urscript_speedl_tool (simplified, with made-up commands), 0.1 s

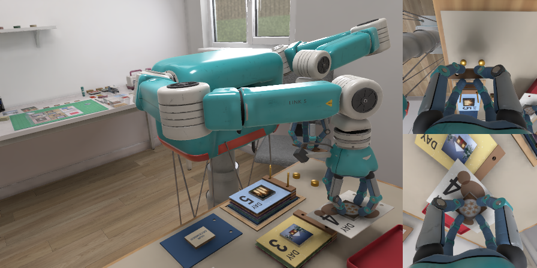R 260 354 489, 5 100 -4, 85 -2 53, 34, tips 0 -22 122, 25 0 122, 0 25 122, -25 0 122. L 266 335 748, 1 100 -1, 99 -1 -12, 25, tips 0 19 122, 20 0 123, 0 -19 123, -18 0 122. Base. Camera 1308, -3 36 93, 100 8 0

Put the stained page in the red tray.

right: speedl(in_tool([-0.195, 0.045, 0.056, -0.06, -0.06, 0.07]), a=5)
right: rq_move(217)
right: set_thumb([0.000, 0.000, 0.000])
right: set_index([0.000, 0.000, 0.000])
right: set_middle([0.000, 0.000, 0.000])
right: set_ring([0.000, 0.000, 0.000])
left: speedl(in_tool([0.000, 0.000, 0.000, 0.00, 0.00, 0.00]), a=5)
left: rq_move(235)
left: set_thumb([0.000, 0.000, 0.000])
left: set_index([0.000, 0.000, 0.000])
left: set_middle([0.000, 0.000, 0.000])
left: set_ring([0.000, 0.000, 0.000])
set_base([0.000, 0.000, 0.00])
